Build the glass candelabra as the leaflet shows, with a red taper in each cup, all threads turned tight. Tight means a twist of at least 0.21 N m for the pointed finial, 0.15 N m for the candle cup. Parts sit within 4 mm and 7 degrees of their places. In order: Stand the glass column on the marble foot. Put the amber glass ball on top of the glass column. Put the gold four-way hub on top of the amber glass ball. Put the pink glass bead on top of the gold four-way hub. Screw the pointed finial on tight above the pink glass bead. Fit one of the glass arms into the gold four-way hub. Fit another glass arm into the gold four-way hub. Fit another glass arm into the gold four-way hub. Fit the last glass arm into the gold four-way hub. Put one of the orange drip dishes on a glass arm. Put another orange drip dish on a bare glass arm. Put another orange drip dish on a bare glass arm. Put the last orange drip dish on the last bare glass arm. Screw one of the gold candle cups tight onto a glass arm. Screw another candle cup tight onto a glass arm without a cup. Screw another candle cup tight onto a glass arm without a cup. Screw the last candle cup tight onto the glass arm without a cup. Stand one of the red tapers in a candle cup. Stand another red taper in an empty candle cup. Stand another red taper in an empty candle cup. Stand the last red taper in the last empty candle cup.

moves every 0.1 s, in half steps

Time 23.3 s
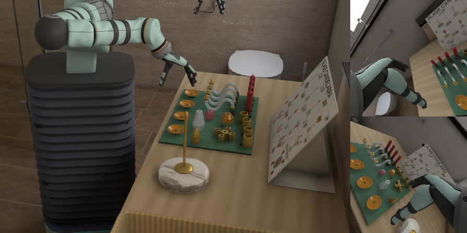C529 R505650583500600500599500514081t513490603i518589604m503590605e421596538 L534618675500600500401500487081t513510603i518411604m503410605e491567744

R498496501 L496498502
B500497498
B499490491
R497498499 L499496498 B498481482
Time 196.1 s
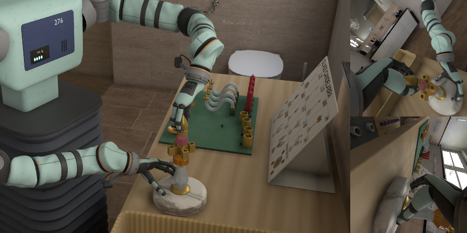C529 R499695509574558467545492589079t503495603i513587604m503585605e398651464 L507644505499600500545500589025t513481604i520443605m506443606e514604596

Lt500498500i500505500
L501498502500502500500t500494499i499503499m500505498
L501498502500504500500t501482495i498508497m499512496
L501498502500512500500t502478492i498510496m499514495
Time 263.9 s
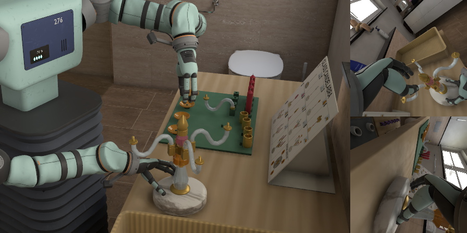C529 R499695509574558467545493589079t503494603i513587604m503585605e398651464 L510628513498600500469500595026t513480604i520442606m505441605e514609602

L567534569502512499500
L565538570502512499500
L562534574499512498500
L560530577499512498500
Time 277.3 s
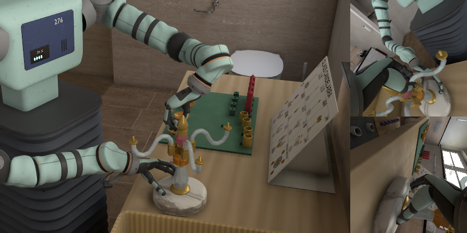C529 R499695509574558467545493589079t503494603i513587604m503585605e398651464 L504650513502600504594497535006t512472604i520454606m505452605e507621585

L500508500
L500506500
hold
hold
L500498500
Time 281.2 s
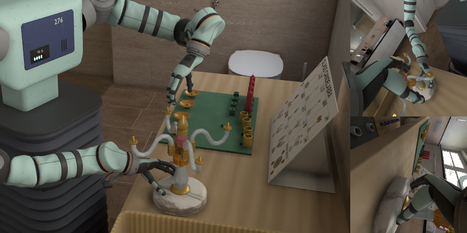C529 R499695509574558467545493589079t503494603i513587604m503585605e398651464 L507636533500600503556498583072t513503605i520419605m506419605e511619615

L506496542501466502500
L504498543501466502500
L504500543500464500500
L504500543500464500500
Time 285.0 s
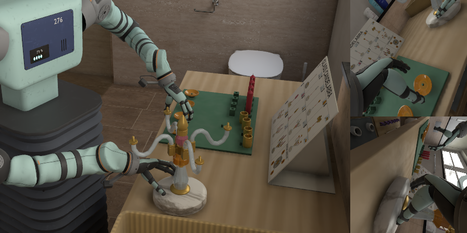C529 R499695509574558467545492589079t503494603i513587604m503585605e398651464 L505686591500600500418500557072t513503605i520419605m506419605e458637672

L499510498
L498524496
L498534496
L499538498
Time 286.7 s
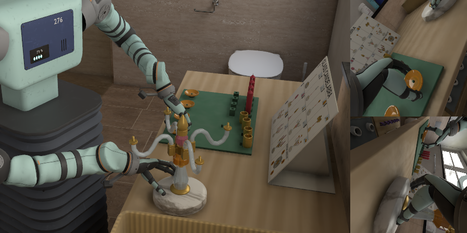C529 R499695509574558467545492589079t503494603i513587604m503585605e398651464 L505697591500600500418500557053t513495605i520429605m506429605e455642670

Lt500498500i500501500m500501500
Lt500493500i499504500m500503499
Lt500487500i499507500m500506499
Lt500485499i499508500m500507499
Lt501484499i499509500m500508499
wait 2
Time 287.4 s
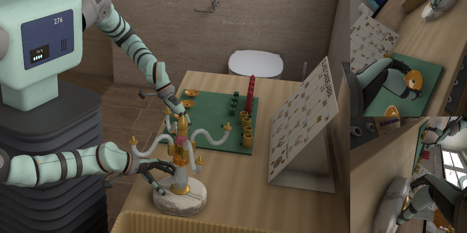C529 R499695509574558467545492589079t503494603i513587604m503585605e398651464 L505697591500600500418500557051t513493605i520430606m506430605e455642670

L500492500
L500486500
L500482500
L499480498
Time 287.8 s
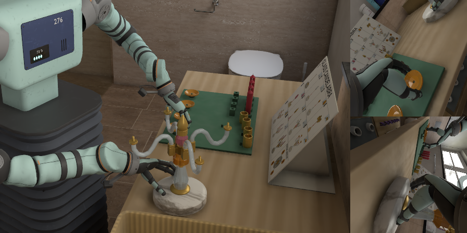C529 R499695509574558467545492589079t503494603i513587604m503585605e398651464 L505694591500600500418500557051t513493605i520430606m506430605e455641670

L501478497
L501472497
L502458490500502500500
L506444481500504500500
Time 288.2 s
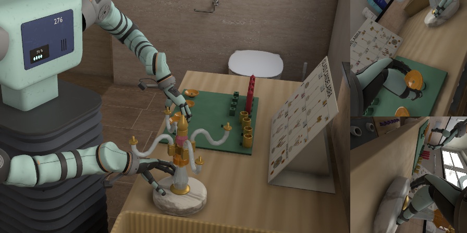C529 R499695509574558467545492589079t503494603i513587604m503585605e398651464 L505687589500600500418500558051t513493605i520430606m506430605e457639671

L509434461500508500500
L511428443500512500500
L515424432501514502500
L517420428501514502500t499485499i500508499
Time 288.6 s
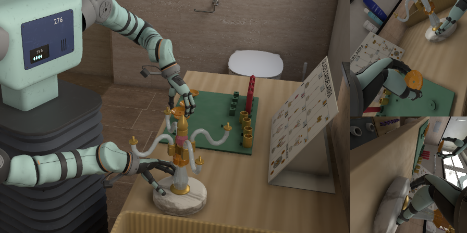C529 R499695509574558467545492589079t503494603i513587604m503585605e398651464 L508671577500600501424499565051t513493605i520430606m506430605e472637665

L517416428498514501500
L515416429498514501500
L515418429501516502500
L515418429501516502500
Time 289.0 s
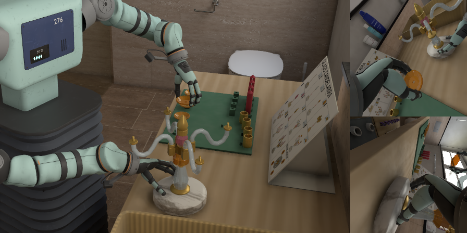C529 R499695509574558467545492589079t503494603i513587604m503585605e398651464 L512653562499600501432499573051t512493605i521431605m506430605e492631651

L515420425498516501500t502485499
L513424419498518501500
L508432415500520500500e554474407
L505442410500522500500e542482402
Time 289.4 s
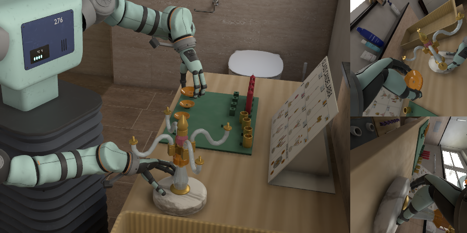C529 R499695509574558467545492589079t502494603i513587604m503585605e398651464 L514638544499600502443498582051t513493605i521430605m506430605e506624632

L502452402498524501500e531486399
R499510498 L499462397498526501500e521488397
L498470395500528500500e513492394
L498474395500528500500e504492394
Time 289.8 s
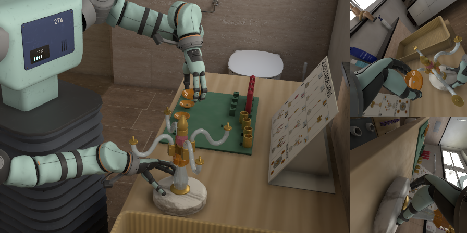C529 R499695509574558467545492589079t502494603i513587604m503585605e398651464 L514630521498600503461496592051t513494605i521430605m506430605e511620609

L500478394498526501500e495492397
L502482394498526501500
L504484394499526498500
L509486394497526499500
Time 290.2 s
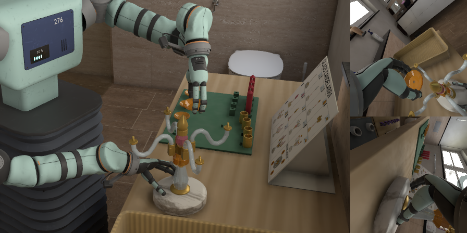C529 R499695509574558467545492589079t502494603i513587604m503585605e398651464 L514626498498600505480495598051t513494605i521430605m506430605e509616586

L512486393497524499500
L512492397497524499500
L510514410497520499500
L508538428499516498500
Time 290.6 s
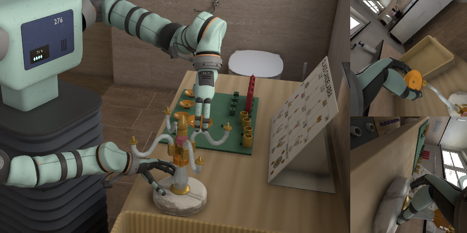C529 R499695509574558467545492589079t502494603i513588604m503585605e398651464 L516627476498600505497495600051t513494605i521430605m506430605e501607565

L508556462
L503562489497502499500
L504552503
L505534504
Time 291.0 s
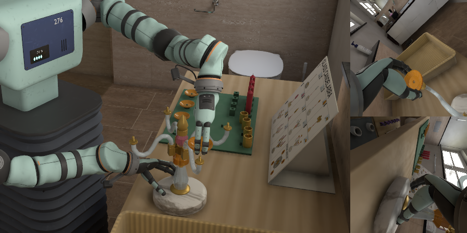C529 R499695509574558467545493589079t503494603i513588604m503585605e398651464 L517639473498600505500495600051t513494605i521430605m506430605e497610561

L501518502
hold
L501500502499500498500
L501498502
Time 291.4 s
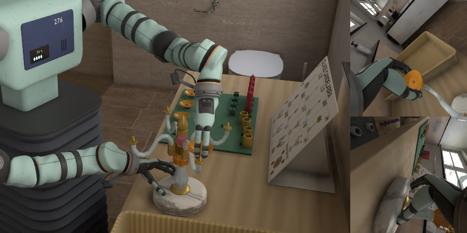C529 R499695509574558467545492589079t502494603i513588604m503585605e398651464 L517640473499600504500496600051t513494605i521430605m506430605e497612561

Lt502484499i498508500
hold
hold
L499498503
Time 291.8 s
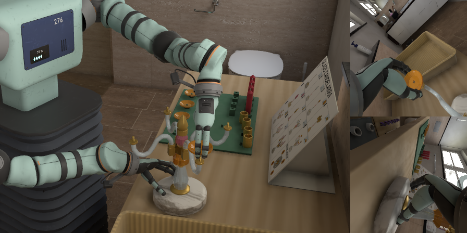C529 R499695509574558467545492589079t502494603i513588604m503585605e398651464 L517640473499600504500496600051t514494605i520430606m506430605e497612561

L500498504
hold
hold
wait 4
L501502502501500502500t500484499i499508499
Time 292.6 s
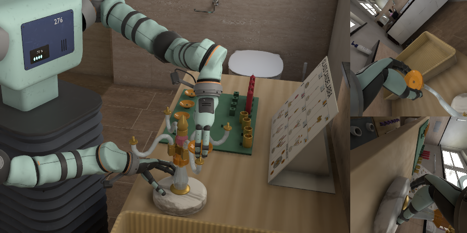C529 R499695509574558467545492589079t502494603i513588604m503585605e398651464 L517640473499600504500496600051t514494605i520430606m506430605e497612562

L501506502503500505500
L500508500503500505500
L500508500
L501508502
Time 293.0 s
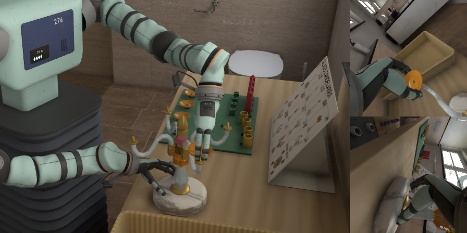C529 R499695509574558467545492589079t502494603i513588604m503585605e398651464 L517642473496600506500494600051t513494605i520430605m506430605e496612561

L501506502
L501506502
L501506502
L499504503
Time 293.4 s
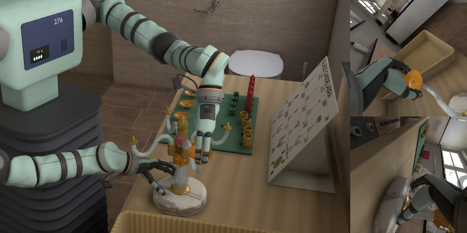C529 R499695509574558467545492589079t502494603i513588604m503585605e398651464 L517644473496600506500494600051t513494605i520430605m506430605e496613561

L498504501
L500504500t499484498i500508499
L501506502
L501508502
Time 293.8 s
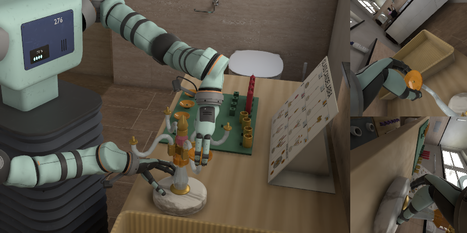C529 R499695509574558467545492589079t502494603i513588604m503585605e398651464 L517646473496600506500494600051t512494605i520431605m506430605e496614561

L499508503
L499506503
L501506502
L501506502t502484499
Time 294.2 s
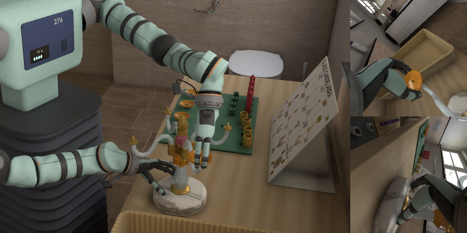C529 R499695509574558467545492589079t502494603i513588604m503585605e398651464 L517648473496600506500494600051t512494604i521431605m506430605e496615561

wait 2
Lt501488500i499506500m500505500
Lt500496500i500502500m500502500
Lt500501500i500499500m500499500
Lt500501500i500499500m500499500
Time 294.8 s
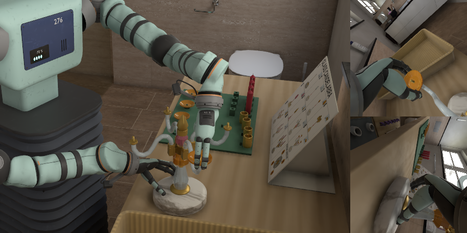C529 R499695509574558467545492589079t502494603i513588604m503585605e398651464 L517648473496600506500494600053t512495605i521430605m506429605e496615561

Lt500502500i500498500m500498500
Lt500502500i500498500m500498500
Lt500505500i500493500m500494500
Lm500494500
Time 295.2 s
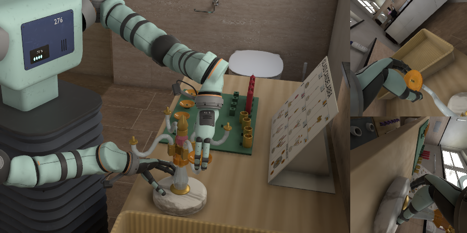C529 R499695509574558467545492589079t502494603i513588604m503585605e398651464 L517648473496600506500494600059t512497605i521426605m506426605e496615561

Lm500495500
Lt501501500i499498500
hold
hold
L500482500
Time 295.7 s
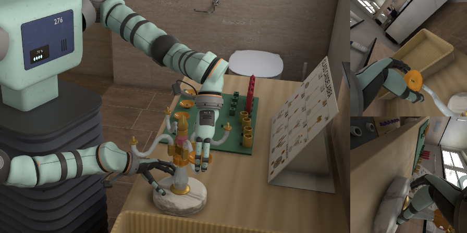C529 R499695509574558467545492589079t502494603i513588604m503585605e398651464 L517648473496600506500494600067t513500605i520421605m506421605e496615561

L499464503t500502500i500497500m500497500
L498452514498496501500
L499448530498492501500t500502500i500498500
L501462563500482500500
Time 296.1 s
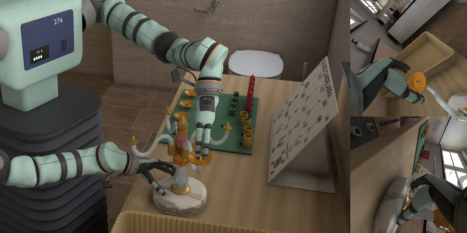C529 R499695509574558467545492589079t502495603i513588604m503585605e398651464 L517639476496600505497495600071t513502605i520418605m506419606e499613564

L500480592500474500500
L498488606500472500500
L498490611501472502500
L500492610501470502500
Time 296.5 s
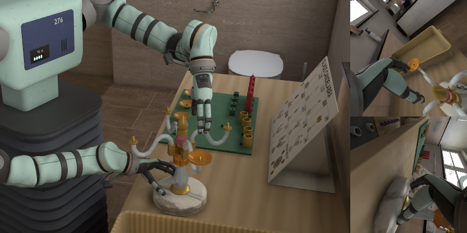C529 R499695509574558467545493589079t503494603i513588604m503585605e398651464 L517635498496600503476496597072t513503605i520418605m506419605e507621585

L504492608501468502500e518514596
L506494609501468502500
L509498610503470501500
L515500609503470501500
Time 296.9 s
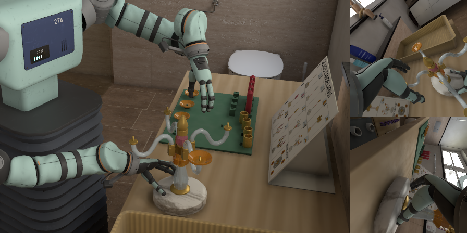C529 R499695509574558467545492589079t502494603i513587604m503585605e398651464 L518634522496600501454497589072t513503605i520418605m506419605e510623608

L519502607503468501500e495494599
L521506606502468499500e486494599
L521510606502468499500e479492600
L516516606502468499500e471490600
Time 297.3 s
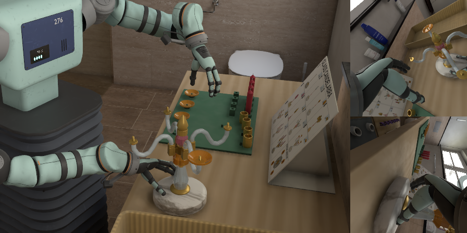C529 R499695509574558468545492589079t502494603i513587604m503585605e398651464 L522636545497600500434498575072t513503605i520418605m506419605e507622631

L511522605502470499500e461490599
L501530603503472501500e451492597
L494536602503472501500e441494595
L485542598502474499500e432498591
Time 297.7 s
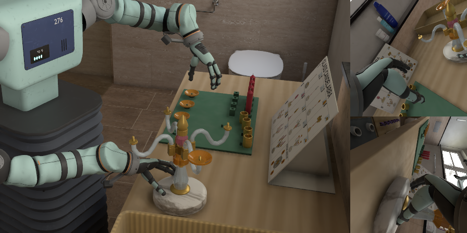C529 R499695509574558468545492589079t503494603i513587604m503585605e398651464 L523642568498600500419498559072t513503605i520418605m506419605e496620652

L479548594502476499500e424502584
L475552591502478499500e416508577
L472552591502478499500e407514568
L472554591502478499500e398520559
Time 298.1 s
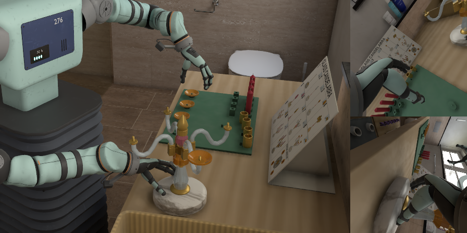C529 R499695509574558468545492589079t503494603i513587604m503585605e398651464 L518653589499600499410499544072t513503605i520418605m506419605e477623670

L472554591503478501500e390524552
L472554591503478501500
L473556588504480498500
L477566573504484498500
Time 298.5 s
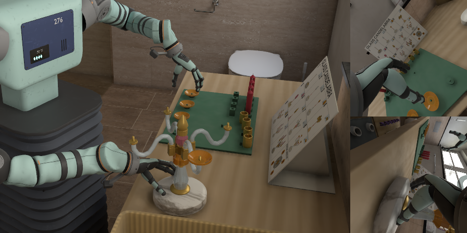C529 R499695509574558468545492589079t503494603i513587604m503585605e398651464 L512665608499600499405500530072t513503605i520418605m506419605e452628679

L484576553502486499500
L491574527
L497566508
L500550500
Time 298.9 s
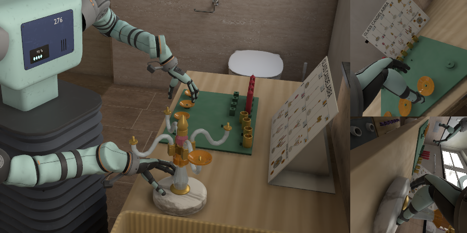C529 R499695509574558468545492589079t503494603i513587604m503585605e398651464 L510682615500600500403500524072t513503605i520418605m506419605e439635678

L500532500
L500514500
hold
hold
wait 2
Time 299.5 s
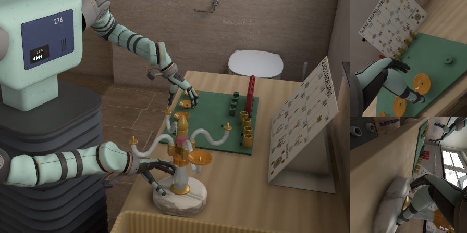C529 R499695509574558468545492589079t503494603i513587604m503585605e398651464 L510686616500600500403500524072t513503605i520418605m506419605e438637676

L500498496
L502498495
hold
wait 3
L499496498
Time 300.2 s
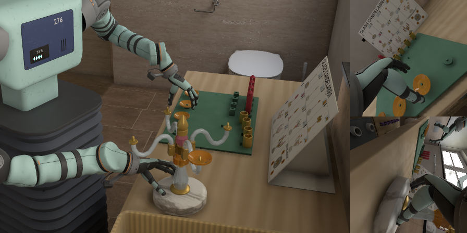C529 R499695509574558468545492589079t503494603i513587604m503585605e398651464 L510686615500600500403500524072t513503605i520418605m506419605e438637676

hold
hold
hold
L502510499
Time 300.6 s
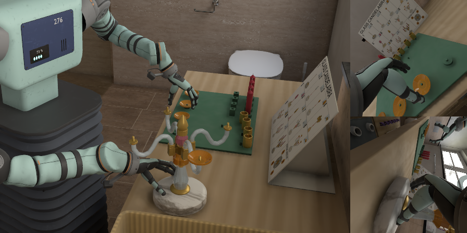C529 R499695509574558468545492589079t503494603i513587604m503585605e398651464 L510686615500600500403500524072t513503605i520418605m506419605e438637676

L502524499
L502534499
L502538499
L502532499
